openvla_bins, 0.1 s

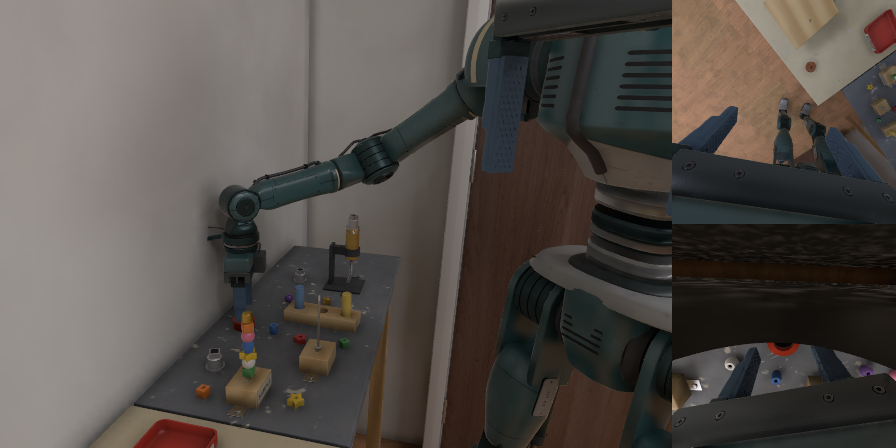R -181 162 869, -2 96 27, -4 -28 96, 62. L 136 -31 250, -3 96 28, -40 -27 88, 110. Base. Camera 445, 3 -96 -28

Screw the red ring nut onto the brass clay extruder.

127 133 130 127 128 128 144 128 128 128 128 128 128 255 128 128 128
